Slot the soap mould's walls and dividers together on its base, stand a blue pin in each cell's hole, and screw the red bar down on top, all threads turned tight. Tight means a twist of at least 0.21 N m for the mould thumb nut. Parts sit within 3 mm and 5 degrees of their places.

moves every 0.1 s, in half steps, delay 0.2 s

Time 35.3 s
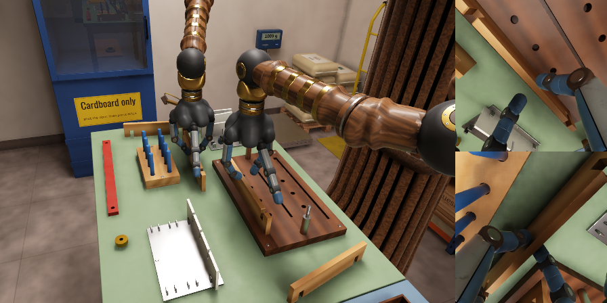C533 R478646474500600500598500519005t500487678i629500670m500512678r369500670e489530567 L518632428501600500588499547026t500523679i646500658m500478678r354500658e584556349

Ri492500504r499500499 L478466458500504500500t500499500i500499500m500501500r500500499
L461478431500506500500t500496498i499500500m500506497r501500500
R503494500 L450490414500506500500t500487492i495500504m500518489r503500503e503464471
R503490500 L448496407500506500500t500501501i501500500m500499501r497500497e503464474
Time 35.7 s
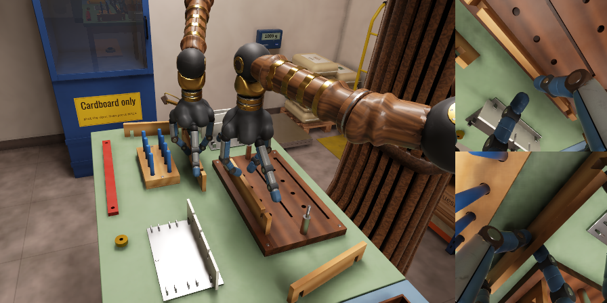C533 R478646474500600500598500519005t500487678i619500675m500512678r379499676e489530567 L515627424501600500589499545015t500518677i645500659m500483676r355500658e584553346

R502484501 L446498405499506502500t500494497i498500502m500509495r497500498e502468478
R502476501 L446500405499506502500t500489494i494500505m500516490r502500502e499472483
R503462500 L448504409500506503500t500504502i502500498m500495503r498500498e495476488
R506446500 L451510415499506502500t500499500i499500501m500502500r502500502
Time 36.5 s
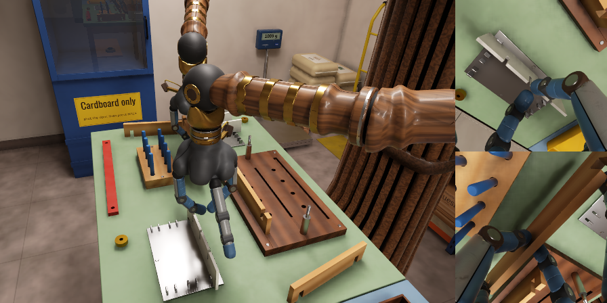C533 R480633473500600499598500519005t500487678i616500677m500512678r376499674e487523570 L493629386501600500593499536002t500513675i643500660m500491673r356500660e584542339

R584440468498500496500e489484475 Lr495500496
R594458466
R599472463500498494500 Lr499500499
R602482463
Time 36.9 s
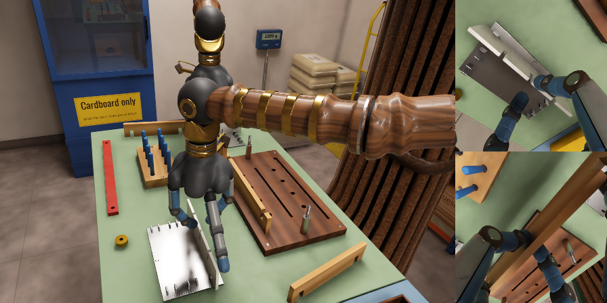C533 R494617468502600498598499520005t500487678i616500677m500512678r376499674e485516569 L491633383501600500594499535018t500519679i646500658m500482679r355500658e584543340

R603490461498498496500
R603494464
R603498464498498496500
R603498464
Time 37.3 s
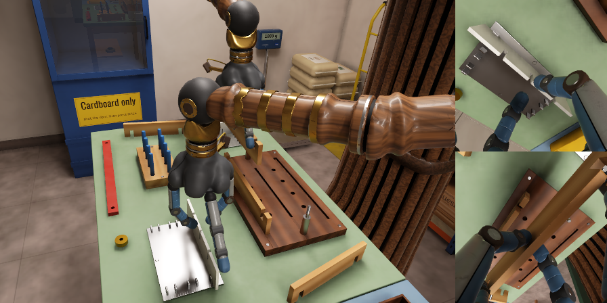C533 R516613459504600497598497521005t500487678i616500677m500512678r376499674e484519559 L491633383501600500594500535018t500519679i646500658m500482679r355500659e584543340

R605502462498498496500
R602508463498498496500
R598524467498498496500e515540426
R590544471498498496500
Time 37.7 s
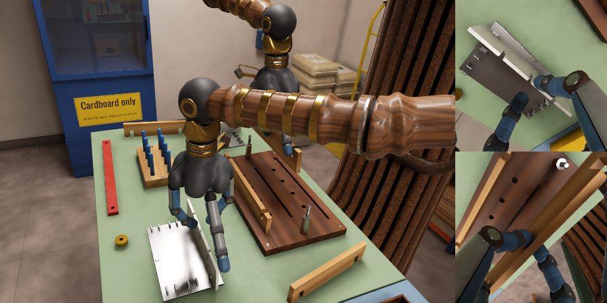C533 R538613451506600496597495522005t500487678i616500677m500512678r376499674e484527543 L491633383500600500594500535018t500519679i646500658m500482679r355500659e584543340

R568560478
R537570490497500497500
R514566499
R503550503
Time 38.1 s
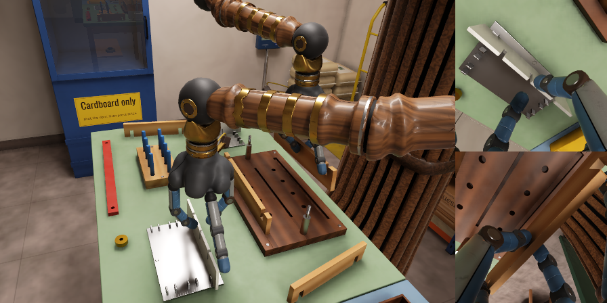C533 R557622444509600496597492523005t500487678i616500677m500512678r376499674e489538528 L492633383500600500594500535018t500519679i646500658m500482679r355500659e584543340

R499528502
hold
R500498503
hold
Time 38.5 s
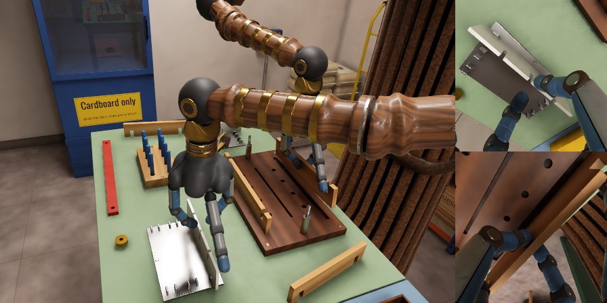C533 R559634443510599495597492523005t500487678i616500677m500512678r376499674e492544529 L491633383500600500594500535018t500519679i646500658m500482679r355500659e584543340

hold
hold
hold
R500498506 L499496504
hold
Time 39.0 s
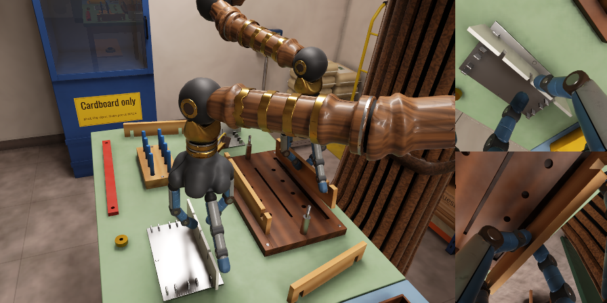C533 R559634443509599495597492523005t500487678i616500677m500512678r376499674e492544529 L491633383500600500594500535018t500519679i646500658m500482679r355500659e584543340

hold
hold
R502508501
R502518501500498500500
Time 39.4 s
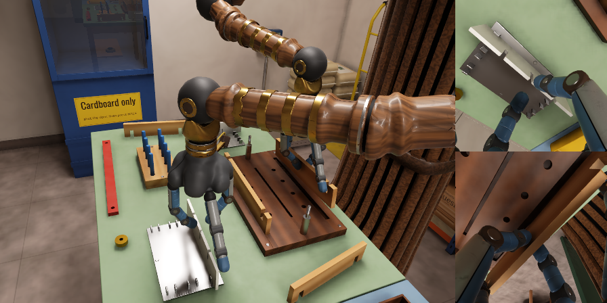C533 R559634444509599495597492523005t500487678i616500677m500512678r376499674e492544529 L491633383500600500594500535018t500519679i646500658m500482679r355500659e584543340

R502516501
R502508501
R502506501
R500506503 L502498504
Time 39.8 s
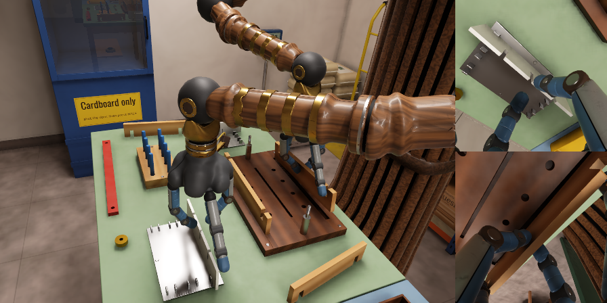C533 R559637443510599495597492524005t500487678i616500677m500512678r376499674e492545529 L491633383500600500594500535018t500519679i646500658m500482679r355500659e584543340

hold
R499500502
R497498500
R494498500
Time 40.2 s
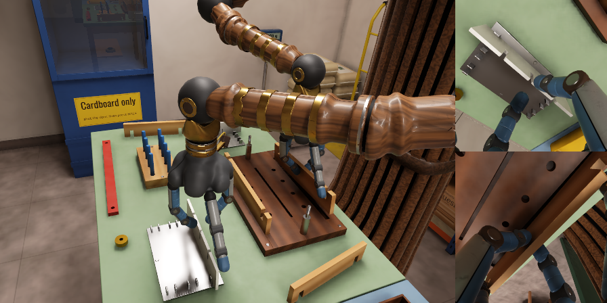C533 R559638443510599495597492524005t500487678i616500677m500512678r376499674e493545529 L491633384500600500594500535018t500519679i646500658m500482679r355500659e584543340

hold
R497500500
R502502504499500504500
R508502506496500507500
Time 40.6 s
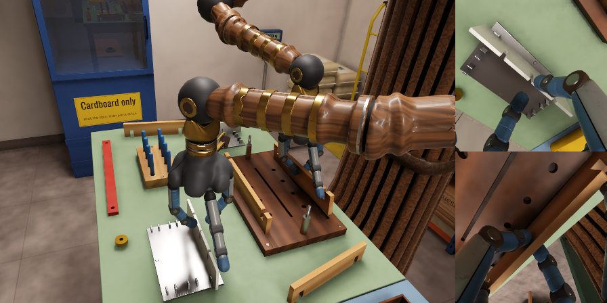C533 R558638443510599495597492524005t500487678i616501677m500512678r376499674e493545529 L491633384500600500594500535018t500519679i646500658m500482679r355500659e584543340

R509504508495500509500
R506504505497500510500
R503506505
R500506506503500503500
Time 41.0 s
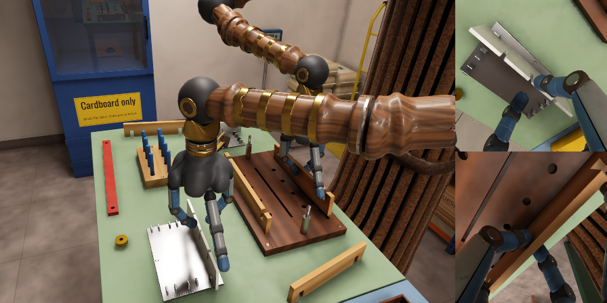C533 R558639444504600493597497523005t500487678i616501677m500512678r376499674e493546529 L491633384500600500594500535018t500519679i646500658m500482679r355500659e584543340

R500506506506500502500
R502504504506500502500
R502504501
R502504501503500503500
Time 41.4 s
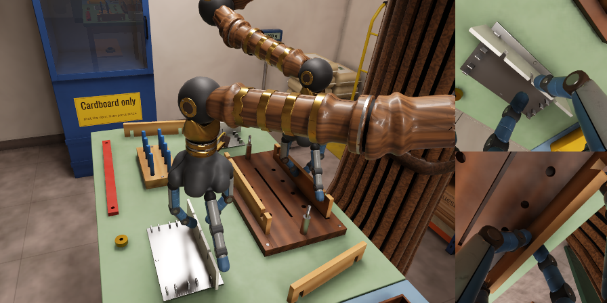C533 R558641444502600496597499523005t500487678i616501677m500512678r376499674e494547526 L491633383500600500594500535018t500519679i646500658m500482679r355500659e584543340

R502502501503500503500
R502502501503500503500
R503502500
R503502500503500500500
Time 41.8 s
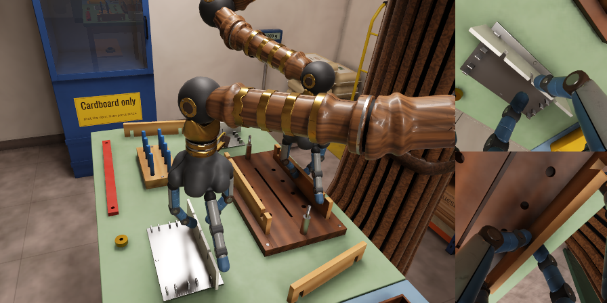C533 R558642444500600498597500523005t500487678i616501677m500512678r376499674e494547524 L491633384500600500594500535018t500519679i646500658m500482679r355500659e584543340

hold
hold
Rt500523484m500467475r496501498 L502516501
R500498503t500508495m500488493r499500499 L502532501
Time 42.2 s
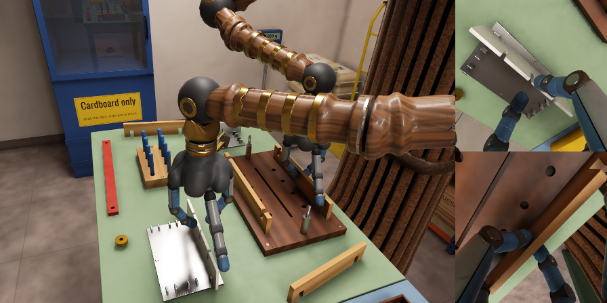C533 R559642444500600500597500523005t500487678i616501677m500512678r376499674e495547522 L491633384500600500594500535018t500519679i646500658m500482679r355500659e584543340

Rt500499500m500501500r500499500 L503538503e497514513
Rt500499500m500501500r501500501 L503538503499500502500e495514512
R502496501t500499500m500501500 L502538504e497516513
R502490501t500498499m500501499 L502534504e497516513
